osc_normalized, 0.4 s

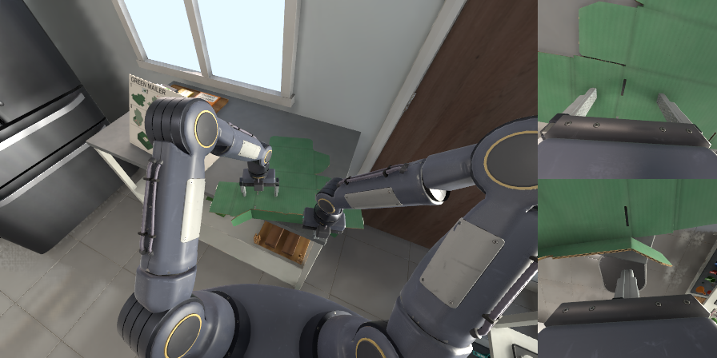R 350 -98 55, 1 3 -100, -1 -100 -3, 0. L 509 110 15, 1 0 -100, 14 -99 0, 110. Base. Head 8 52. Camera 47 10 705, 61 9 -79, 14 -99 0

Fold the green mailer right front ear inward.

[-0.026, -0.029, -0.032, -0.017, -0.003, 0.003, 1.00, 0.000, 0.000, 0.000, 0.000, 0.000, 0.000, -1.00, 0.000, 0.000, 0.000, 0.000, 0.000]
